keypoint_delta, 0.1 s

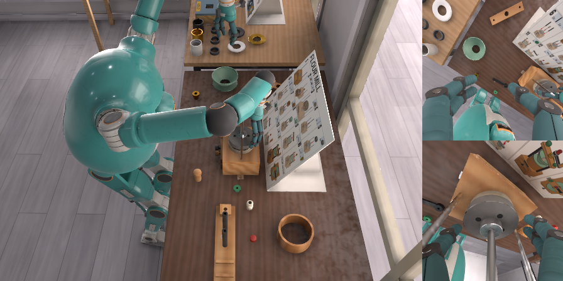R 83 1071 871, -28 93 -22, 59 -1 -80, 108, tips 0 -63 145, 12 62 146, -12 62 147. L 30 868 1187, 0 100 -1, 53 -1 -85, 54, tips 0 36 145, 12 -35 146, -12 -35 147. Base. Camera 1221, -3 79 62, 100 3 0

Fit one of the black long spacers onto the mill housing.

R499462500496499503502499496t500500500i500500500m500500500 L485490527497500494501500507t500501500i500500500m500500500 B500500500
